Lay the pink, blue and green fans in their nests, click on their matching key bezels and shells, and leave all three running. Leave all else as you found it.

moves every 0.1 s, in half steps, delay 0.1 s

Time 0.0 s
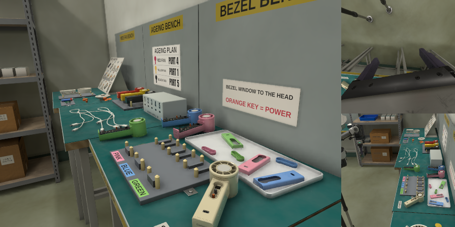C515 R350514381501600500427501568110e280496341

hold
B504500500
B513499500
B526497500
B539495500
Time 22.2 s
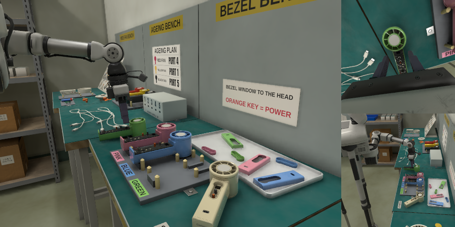C515 R456559447507600502529500404052e365486424

R500552500
R500534500
R500518500
hold
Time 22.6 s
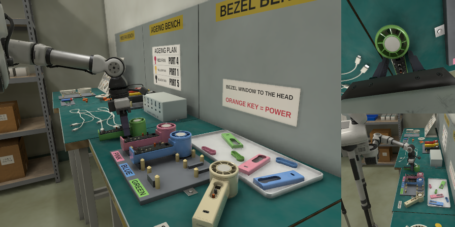C515 R456570446507600502529500404052e366491426

hold
hold
R500500502500500500469
hold
hold
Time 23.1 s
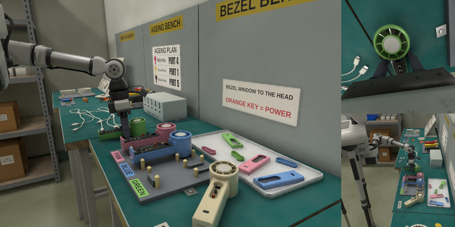C515 R456570446507600502529500404052e366491426

hold
hold
hold
hold
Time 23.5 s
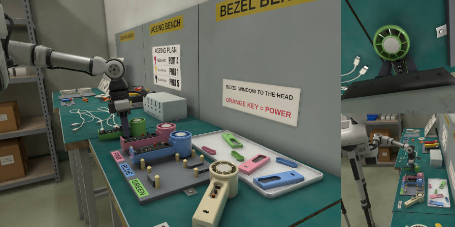C515 R456571447507600502529500404034e366491426

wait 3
R502494496
R506486492
R514466478500498500500
R522448462
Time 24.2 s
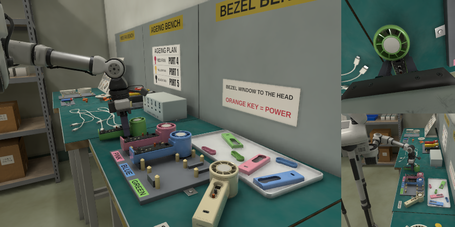C515 R457569446507600502529500404033e366491426

R533432446500496502500
R541426434e532460510
R547428425498496502500e540464514
R547438421498496502500
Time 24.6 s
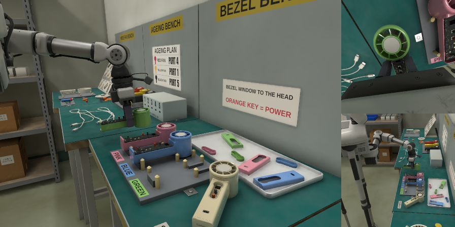C515 R463557436506600502532500405033e370484427

R549454421498496502500
R549474421500496502500
R549488423498494502500
R549496423
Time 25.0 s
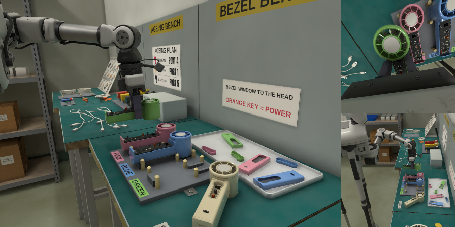C515 R473547420505600502535500406033e381477430

R549500423498496502500
R549500421500496502500
R549500421500494502500
R549498423e588494509
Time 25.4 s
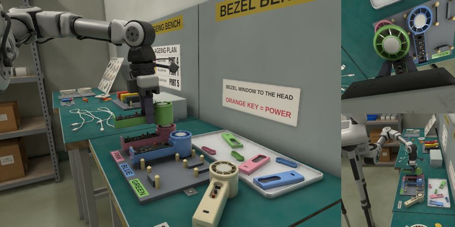C515 R483547405503600501538500407033e397474434

R547500423498496500500
R549500423498496500500
R549502423498494502500
R549506423
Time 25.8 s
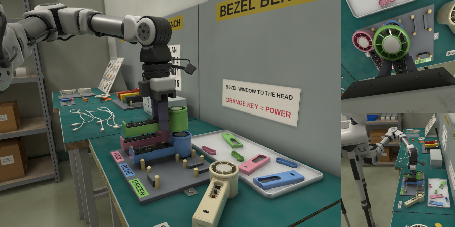C515 R493547389503600501541500409033e415472434

R543518432500496500500
R537532442500496500500
R526542460
R518544474
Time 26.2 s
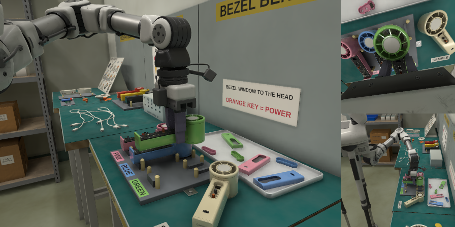C515 R501551375501600501544500410033e434472432

R508532488498500500500
R502518496
hold
hold
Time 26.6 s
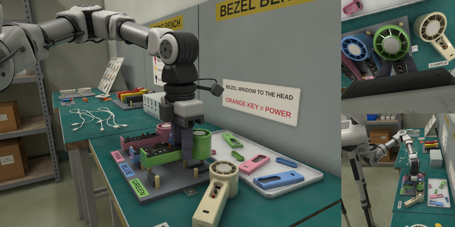C515 R504558371501600500544499410033e439475431

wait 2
R502502500
R502506500
R502514500
R502522502
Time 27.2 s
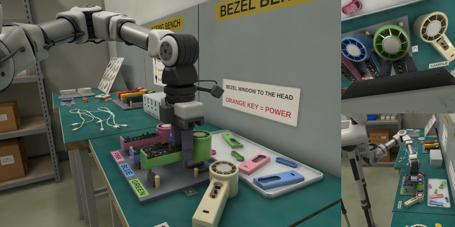C515 R504558371501600500544499410033e440475431

R500526502
R500526500
R500518498
R500512500500500500519
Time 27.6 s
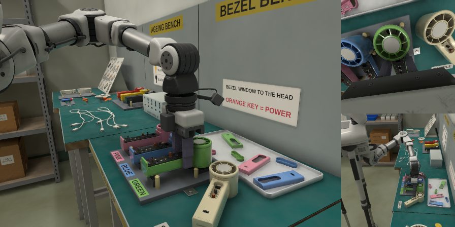C515 R504563371501600500544499410033e441478432

hold
hold
hold
hold
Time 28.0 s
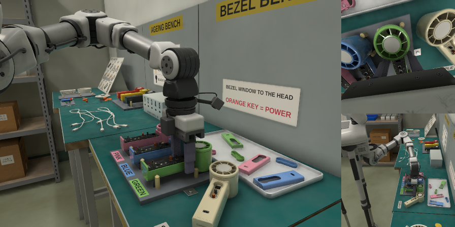C515 R504565371501600500544499410052e441479432

hold
R500492500
R500478500502500500480
R500454500
R500436498500500500500
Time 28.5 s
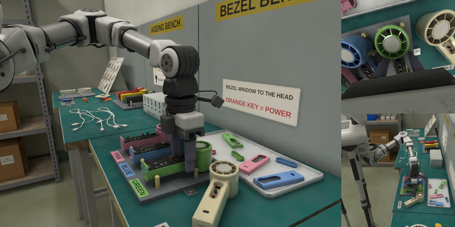C515 R504563372501600500544500410052e441478431

R504440500500502500500
R512458502500508500500
R534480504500522500500
R560492507498538500500
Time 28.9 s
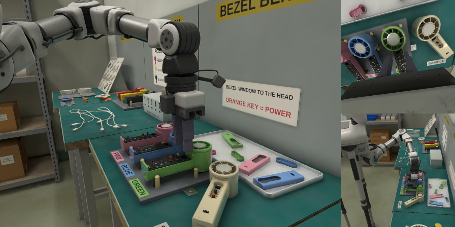C515 R505552372501600501542500409032e439472430

R586500511498554502500
R602500513500564502500
R610502513500570500500
R610506513500570498500
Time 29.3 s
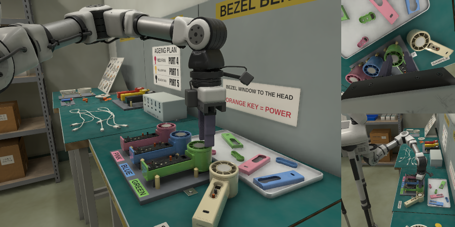C515 R521551374500600500509500400032e450477428

R610518515500570498500
R612528515500572498500
R612538513500572498500
R610544513500570498500
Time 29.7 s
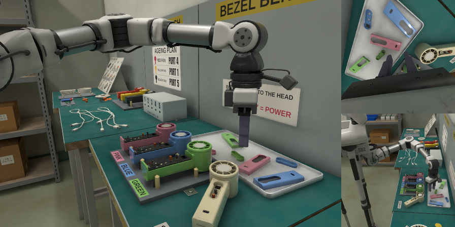C515 R543554376500600499461499408032e465485421

R600542513500562498500
R584534511500552498500
R556522507502534498500
R530512504502520498500
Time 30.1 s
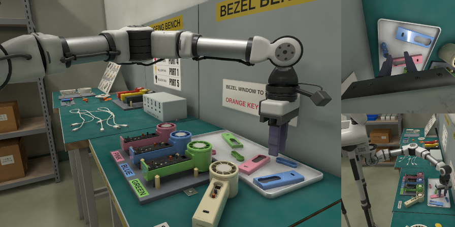C515 R563562379499600499426499433032e478493411

hold
hold
hold
R502504502
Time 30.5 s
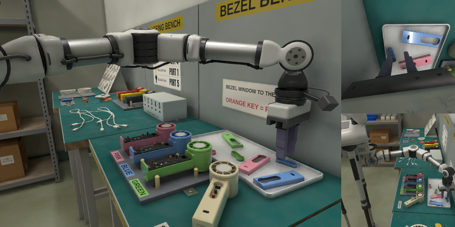C515 R566564379500600500420500440032e481495408

R502512504
R500524504500502498500
R500532504
R500528502
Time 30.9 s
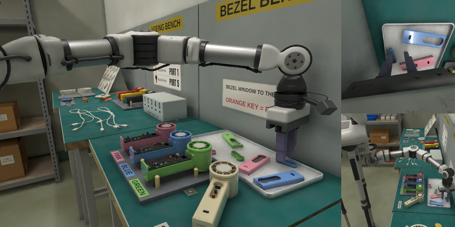C515 R566567380501600500420501441032e481496408

R500518500
R496508498
R492502494
R484502488
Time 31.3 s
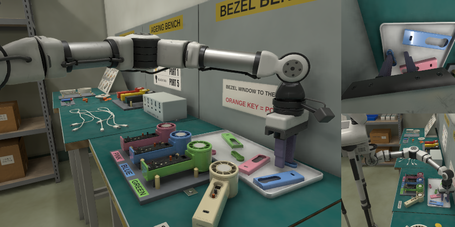C515 R566570380501600500420501441032e481498408

R478502484
R480502486
R488498490
R494492496
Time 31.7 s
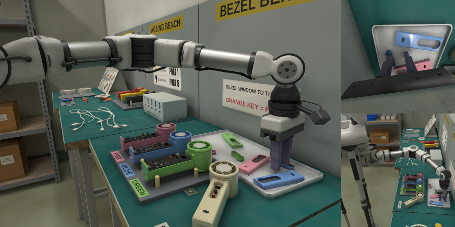C515 R562570377501600500419501441032e479497410

R498486500
R504484502
R508488504
R516492508
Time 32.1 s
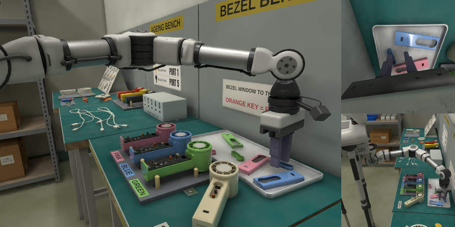C515 R562568377501600500420501441032e479496411

R522496514
R520500512
R514502508
hold
